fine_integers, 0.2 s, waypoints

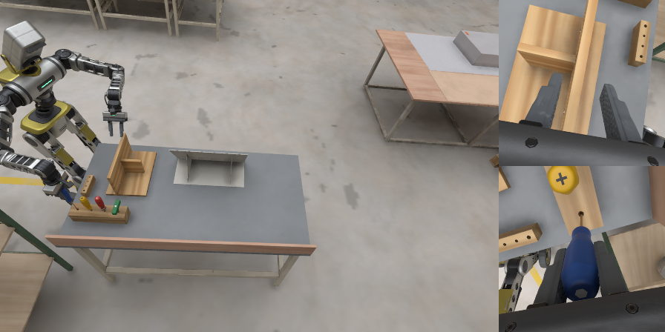R 519 -470 219, -2 0 -100, 24 -97 0, 27. L 542 -77 255, 19 -56 -81, -95 -32 0, 42. Base. Camera 1452 -892 1437, -12 60 -79, 94 31 10
51864,-46990,21872,-31179,-3819,351,2708,54150,-7722,25517,21836,-15620,7170,4188,0,0,0

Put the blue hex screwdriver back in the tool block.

51858,-46935,21368,-31159,-3855,377,0,54179,-7793,25460,21855,-15722,7071,4188,8,-7,-5
